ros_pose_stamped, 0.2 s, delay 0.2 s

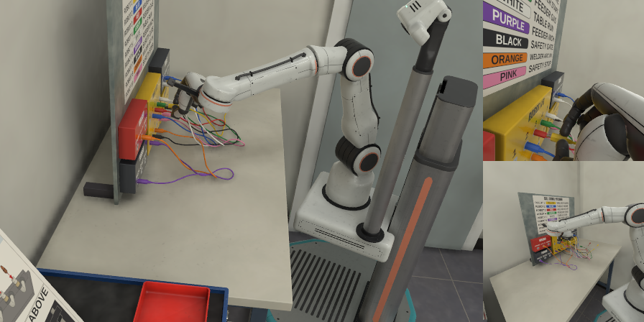R 598 274 187, 55 -9 -83, 33 -89 32, 0, tips 25 52 154, 28 79 157, 9 64 89, -14 61 80, -31 60 72. Base. Camera -102 1474 918, 30 -78 -55, -90 -42 11
pose: {position: {x: 0.5983, y: 0.2744, z: 0.1866}, orientation: {x: 0.933, y: 0.208, z: 0.271, w: 0.111}}
gripper: {position: 0.0000}
thumb: {thumb_x: 0.0252, thumb_y: 0.0522, thumb_z: 0.1543}
index: {index_x: 0.0276, index_y: 0.0793, index_z: 0.1565}
middle: {middle_x: 0.0092, middle_y: 0.0642, middle_z: 0.0893}
ring: {ring_x: -0.0141, ring_y: 0.0607, ring_z: 0.0796}
little: {little_x: -0.0311, little_y: 0.0597, little_z: 0.0719}
base: {forward: 0.0000, left: 0.0000, turn_left: 0.000}

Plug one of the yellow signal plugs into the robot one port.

pose: {position: {x: 0.5994, y: 0.3132, z: 0.1461}, orientation: {x: 0.932, y: 0.207, z: 0.268, w: 0.124}}
gripper: {position: 0.0003}
thumb: {thumb_x: 0.0277, thumb_y: 0.0663, thumb_z: 0.1473}
index: {index_x: 0.0290, index_y: 0.0665, index_z: 0.1498}
middle: {middle_x: 0.0092, middle_y: 0.0643, middle_z: 0.0893}
ring: {ring_x: -0.0143, ring_y: 0.0604, ring_z: 0.0797}
little: {little_x: -0.0306, little_y: 0.0596, little_z: 0.0718}
base: {forward: 0.0001, left: 0.0001, turn_left: 0.000}
